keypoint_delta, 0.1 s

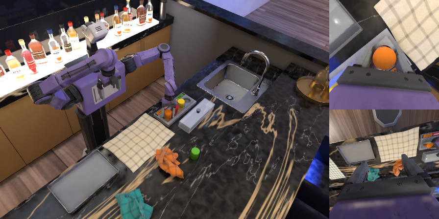R -209 826 866, 0 100 0, 66 0 75, 94. L 121 1211 1071, 1 93 -37, -100 0 -2, 63. Base. Camera 1261, 6 73 68, 100 -8 0

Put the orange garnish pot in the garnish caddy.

R500500500 L500484500494500500506500500 B500500500
